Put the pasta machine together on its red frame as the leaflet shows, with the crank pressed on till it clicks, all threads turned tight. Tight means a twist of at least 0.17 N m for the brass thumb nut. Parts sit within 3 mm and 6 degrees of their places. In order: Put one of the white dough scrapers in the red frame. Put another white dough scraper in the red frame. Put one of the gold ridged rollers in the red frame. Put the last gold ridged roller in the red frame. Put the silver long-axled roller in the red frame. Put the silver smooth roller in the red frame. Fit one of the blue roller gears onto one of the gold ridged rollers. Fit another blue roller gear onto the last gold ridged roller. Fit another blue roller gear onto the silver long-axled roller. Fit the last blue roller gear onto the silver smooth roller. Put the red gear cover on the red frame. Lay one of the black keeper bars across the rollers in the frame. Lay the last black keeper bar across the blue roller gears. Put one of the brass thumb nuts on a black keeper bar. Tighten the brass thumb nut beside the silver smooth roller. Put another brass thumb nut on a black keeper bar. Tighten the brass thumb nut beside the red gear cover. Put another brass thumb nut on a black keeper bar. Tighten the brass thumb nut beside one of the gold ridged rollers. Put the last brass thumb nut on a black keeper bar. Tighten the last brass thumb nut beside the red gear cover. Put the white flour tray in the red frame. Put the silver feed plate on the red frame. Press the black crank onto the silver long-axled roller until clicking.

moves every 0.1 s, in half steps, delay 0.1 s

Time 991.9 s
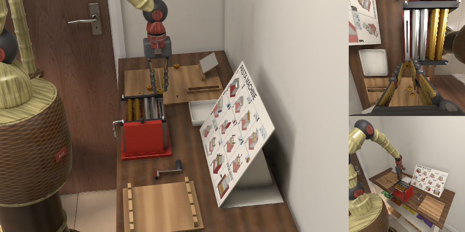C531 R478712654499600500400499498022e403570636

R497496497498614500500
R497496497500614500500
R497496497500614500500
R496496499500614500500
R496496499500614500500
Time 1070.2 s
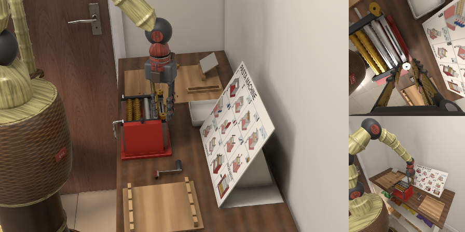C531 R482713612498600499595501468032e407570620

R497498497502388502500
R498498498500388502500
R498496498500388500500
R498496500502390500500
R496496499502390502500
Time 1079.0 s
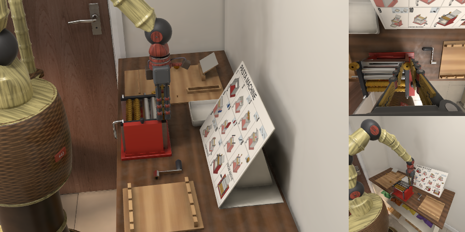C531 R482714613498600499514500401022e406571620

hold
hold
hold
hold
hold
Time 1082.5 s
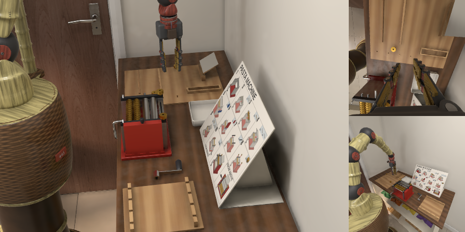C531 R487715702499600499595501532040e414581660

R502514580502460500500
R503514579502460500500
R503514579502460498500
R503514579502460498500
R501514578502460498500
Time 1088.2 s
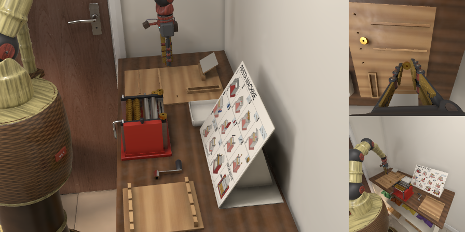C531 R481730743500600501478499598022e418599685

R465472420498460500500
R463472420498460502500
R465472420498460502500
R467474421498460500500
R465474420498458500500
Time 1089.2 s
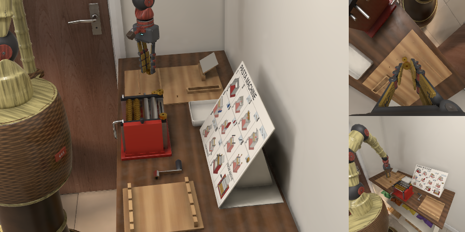C531 R465718704500600501421499561022e403575659

R464472422498460500500
R465474420498460502500
R465474420498460502500
R467474421498458500500
R467474421498458500500
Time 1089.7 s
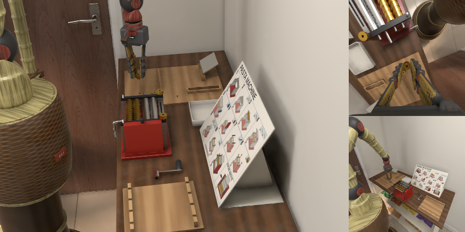C531 R456712682500600501403499525022e393566647

R465474420498460500500
R465472420498460500500
R466474423498460500500
R469476427498462502500
R473486437498468502500
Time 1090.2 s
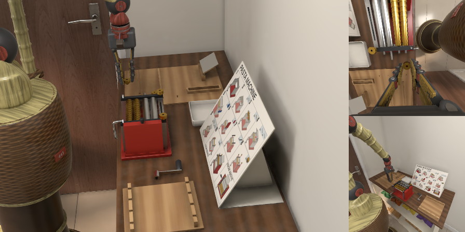C531 R447706662500600501401500488022e381560636

R480496450498476500500
R488506473498486500500
R494510490
R498506498
hold
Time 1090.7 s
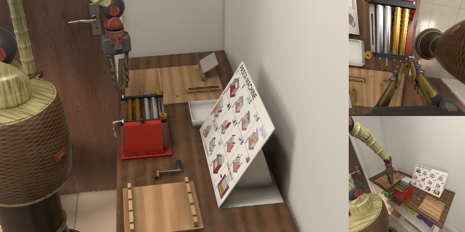C531 R444707653499600500404499473022e377559632

hold
hold
hold
hold
R498498500
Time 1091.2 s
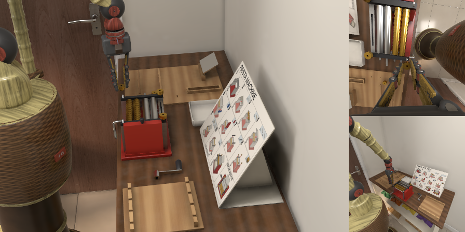C531 R444707653499600500404500474022e377559632

hold
hold
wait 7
R497502493498500500500
R499506485
R501508486498500500500
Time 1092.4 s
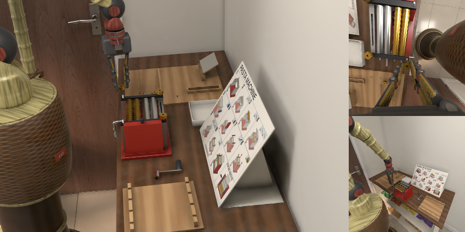C531 R444707653499600500404499474022e377559632

R500504490
R499504494
R498502498
R498504500
R498504500
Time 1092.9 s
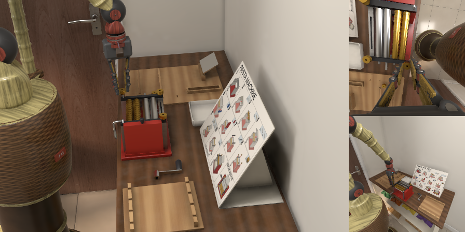C531 R445710651499600499404499474022e379560632

R496506499
R497506497
R496506499
R498504500
R498502500
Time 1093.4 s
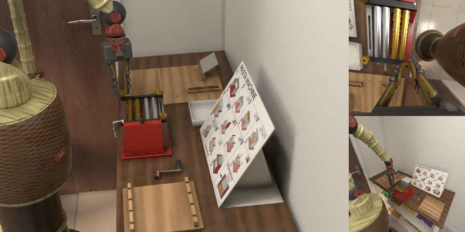C531 R445712651499600499404499474022e381561633

hold
hold
R498498500500546500500
R498498500500592500500
R498498500500612498500
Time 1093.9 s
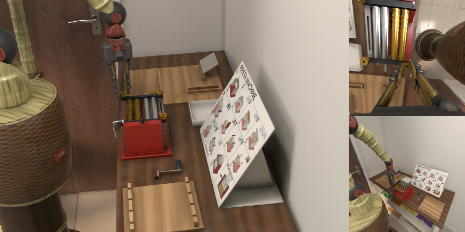C531 R445712651499600499401499484022e381561633

R496498499500612498500
R496498499500614498500
R496498499500614500500
R496498499500614500500
R496498499500614498500
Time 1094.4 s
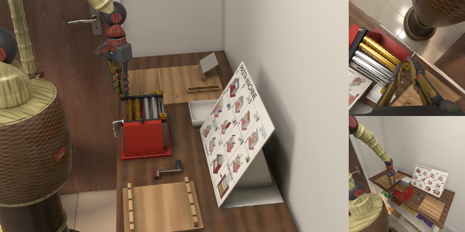C531 R445712651499600499434500575022e381561633

R496498499500614498500
R496498499500614498500
R496498499500614500500
R496498501500614500500
R496498501500614498500
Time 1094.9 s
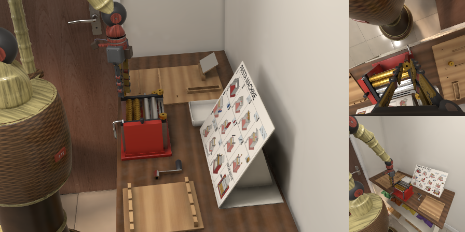C531 R445712650499600499530501595022e382561633

R496498501500614498500
R496498501500612498500
R496498501500612498500
R498498502500614498500
R498498502500614498500
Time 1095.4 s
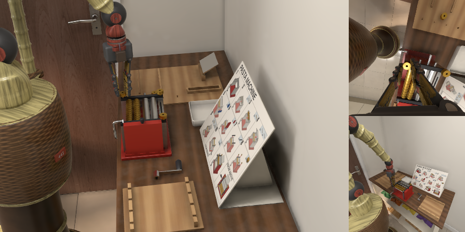C531 R445712650499600498597501526022e382561633

R498498502500614498500
R498498502500614498500
R498498502500614498500
R498498502500606498500
R498498502500568498500
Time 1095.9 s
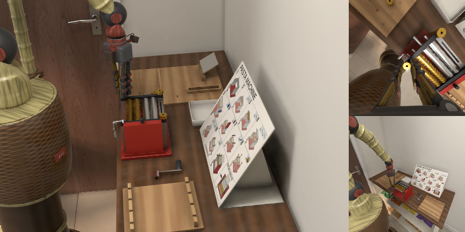C531 R445712650499600499572500431022e382561633

R498498500500528498500
hold
hold
R498498500500498498510
hold
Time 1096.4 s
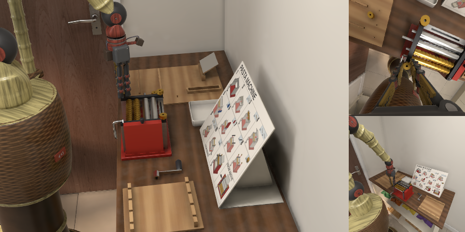C531 R444712650499600499548500412022e382561633

hold
R498498500500500500500
R498496500
hold
R498496500500492500500
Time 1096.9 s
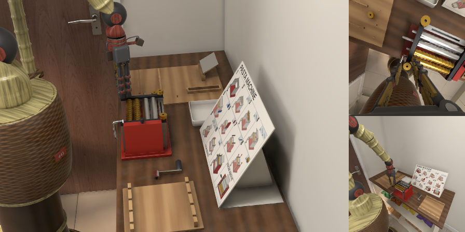C531 R445713651499600499548500412032e382561633

R496496499500454500500
R498496500500410500500
R498496500500388500500
R498498500500384500500
R496498499500384502500
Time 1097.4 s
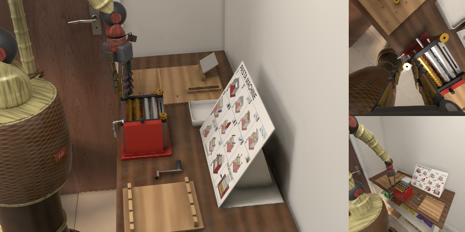C531 R445712651499600499585500448032e382561633

R497498497500382502500
R498496498502382502500
R498496500502384502500
R498496500500384500500
R496498499500384500500
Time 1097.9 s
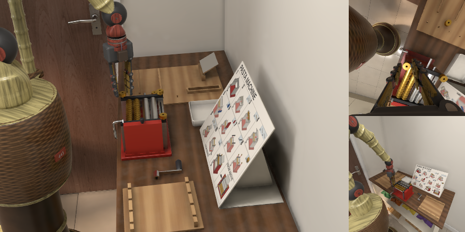C531 R445712651499600499582502557032e382560633

R496498499500382500500
R498498498500382502500
R498496498500384502500
R498496500502384502500
R496496499502384500500
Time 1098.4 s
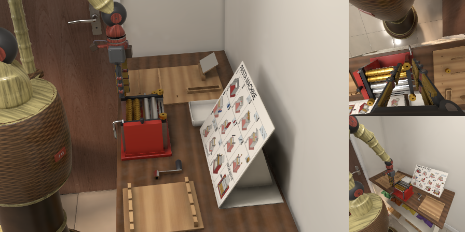C531 R445712651499600498492501600032e382560633

R496498499500382500500
R496498499500382500500
R498498500500384502500
R498496498500384502500
R498496498500384500500
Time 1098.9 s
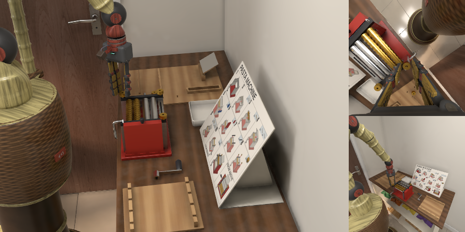C531 R445712651499600499410500543032e383560633

R496496499500384500500
R496498499500382500500
R496498499500382502500
R498498500500384502500
R498496500500384500500
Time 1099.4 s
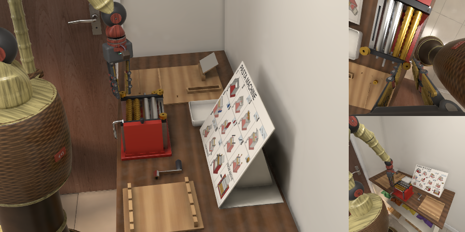C531 R445713651499600499412499452032e383560633

R498496500502384500500
R496496499502382502500
R497496497500390502500
R498496498500430500500
R498496500500472500500
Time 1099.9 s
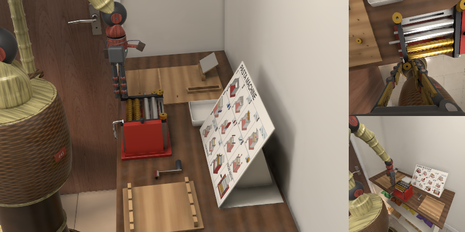C531 R445712650499600498503498400032e383560633

hold
hold
R496498499500502498483
hold
hold
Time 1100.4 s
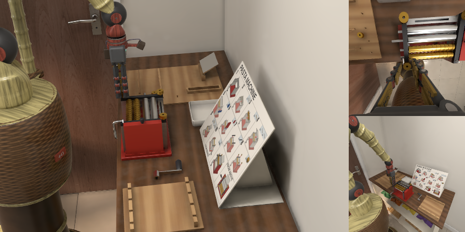C531 R445712651499600498508498400032e383560633

hold
hold
hold
hold
hold
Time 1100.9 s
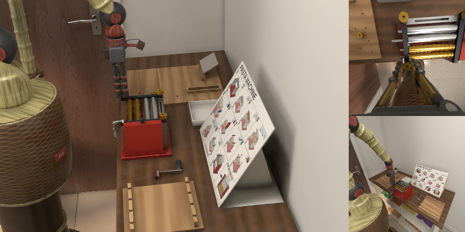C531 R445712651499600499508499400022e383560633

R498496498500508500490
R498496498500546500500
R498496498500588500500
R498496498500612498500
R498496498500616498500
